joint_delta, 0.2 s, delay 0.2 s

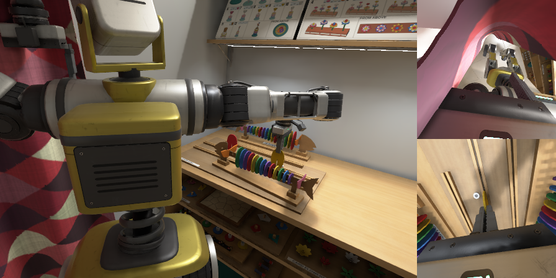R joints 67 85 -80 78 -89 77 134, 370 -571 104, 0 0 -100, -62 78 0, 3. L joints 17 133 37 130 157 -95 52, 186 213 433, 0 0 -100, 0 -100 0, 110. Torso joints 439. Base. Camera -441 -54 520, 90 -21 -38, -21 -98 3

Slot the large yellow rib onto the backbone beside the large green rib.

R545522549547487594477497 L500500500500500500500500 B500500500
